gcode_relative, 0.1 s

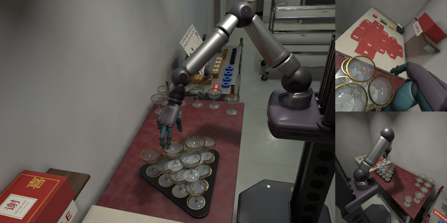R 517 305 264, 1 1 -100, 27 96 1, 96, tips 15 -11 123, 24 102 126, 6 104 125, -10 40 66, -21 39 59. Base. Camera 242 1113 960, 28 -78 -56, -96 -27 -9

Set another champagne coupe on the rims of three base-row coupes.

G91 G1 X-2.4 Y-22.1 Z-1.4
